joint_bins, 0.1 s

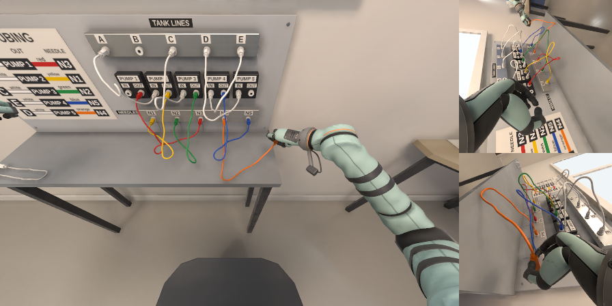R joints 31 46 -16 121 70 -67 -7, 518 -161 979, 57 5 -82, 37 88 31, 3, tips 16 28 90, 15 49 92, 5 38 53. L joints 4 77 44 101 129 -99 -40, 424 510 1153, 58 27 -77, -42 91 0, 0, tips 15 -31 90, 16 -48 92, 5 -37 62. Torso joints 246. Base. Head 0 43. Camera 138 1 1367, 64 0 -77, 0 -100 0

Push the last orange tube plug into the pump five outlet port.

139 130 129 121 150 130 115 0 128 128 128 128 128 128 128 128 128 128 128 128 128 128 128 128 0 128 128 128 128 128 128 128 128 128 128 128 128 128 128 128
